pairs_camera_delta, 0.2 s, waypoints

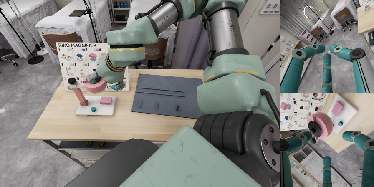R -134 -56 483, -44 21 87, -11 95 -28, 69, tips 0 -43 147, 37 21 146, -37 21 147. L -514 352 92, -41 -62 67, 90 -17 40, 12, tips 0 14 147, 12 -7 146, -13 -7 146. Base. Head -40 49. Camera 1423, 0 -66 -75

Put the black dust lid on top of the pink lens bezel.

done
